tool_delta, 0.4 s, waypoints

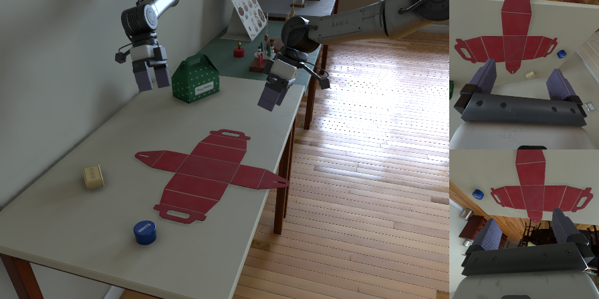R -194 430 1007, 20 91 -37, 32 29 90, 94. L 115 430 897, -38 91 -17, -32 -30 -90, 94. Base. Camera 1452, 0 54 84, 100 0 0

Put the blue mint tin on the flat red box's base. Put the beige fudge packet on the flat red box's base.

R500502500500500500500 L500498500500500500500 B527506494
